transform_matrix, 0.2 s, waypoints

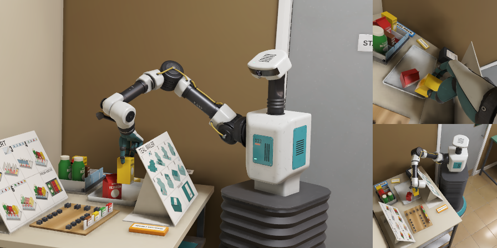R 348 -456 1041, 4 -7 -100, -90 -43 0, 34, tips 15 21 124, 24 70 125, 7 70 125, -10 42 56, -22 42 51. Base. Camera 1632 1009 1470, -73 -66 -14, -67 74 5
matrix: 0.424 -0.905 0.036 0.348 -0.902 -0.426 -0.067 -0.456 0.076 -0.004 -0.997 1.041; gripper: 0.034; thumb: 0.015 0.021 0.124; index: 0.024 0.070 0.125; middle: 0.007 0.070 0.125; ring: -0.010 0.042 0.056; little: -0.022 0.042 0.051
base: 0.000 0.000 0.000

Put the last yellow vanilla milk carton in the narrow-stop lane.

matrix: 0.414 -0.909 0.033 0.357 -0.905 -0.416 -0.093 -0.488 0.099 0.008 -0.995 1.077; gripper: 0.019; thumb: 0.016 0.038 0.120; index: 0.023 0.063 0.123; middle: 0.006 0.062 0.122; ring: -0.011 0.042 0.056
